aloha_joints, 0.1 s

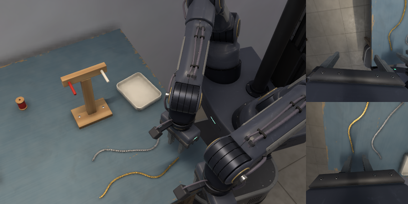R joints -51 56 4 66 -16 74 36, 391 200 67, 0 0 -100, 41 -91 0, 31. L joints 17 7 -2 90 -19 77 -16, 395 412 139, 0 0 -100, 0 -100 0, 110. Torso joints 373. Camera 634 637 905, -21 -58 -79, -95 30 4
[0.297, 0.128, -0.036, 1.564, -0.335, 1.344, -0.274, 1.00, -0.884, 0.981, 0.073, 1.160, -0.282, 1.299, 0.631, 0.28, 0.373]

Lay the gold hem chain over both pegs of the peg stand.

[0.296, 0.128, -0.036, 1.564, -0.334, 1.344, -0.273, 1.00, -0.882, 1.040, 0.091, 1.160, -0.294, 1.244, 0.579, 0.28, 0.373]
